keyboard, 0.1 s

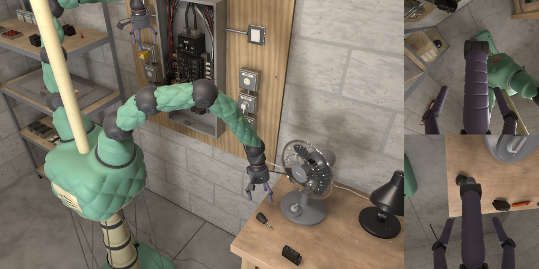R 222 1085 1001, 15 96 -22, 99 -13 11, 90. L -293 589 1501, 0 100 0, 82 0 -58, 102. Camera 1231, -2 60 80, 100 3 0

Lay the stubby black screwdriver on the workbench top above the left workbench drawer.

esc
